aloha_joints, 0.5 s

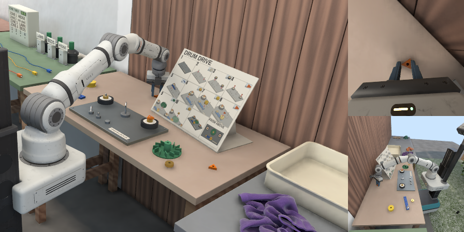R joints -5 60 50 7 61 145, 820 83 4, 16 11 -98, 60 -80 0, 27. Torso joints 393. Camera -731 -1004 706, 78 49 -39, 56 -82 11
[-0.079, 1.054, 0.865, 0.117, 1.057, 2.534, 0.24, 0.393]

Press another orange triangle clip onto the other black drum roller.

[-0.083, 0.992, 0.944, 0.123, 1.042, 2.503, 0.00, 0.393]
